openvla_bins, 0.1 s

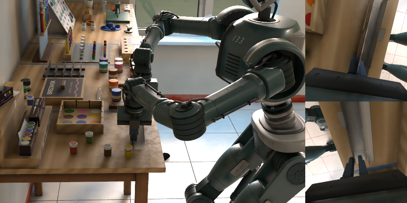R -42 35 1789, -4 92 39, -100 0 -10, 14. L -64 119 1638, -5 77 64, 100 2 6, 0. Base. Camera 780, 4 -92 -40

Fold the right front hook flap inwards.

127 128 126 125 92 114 29 128 128 128 128 128 128 0 128 128 128
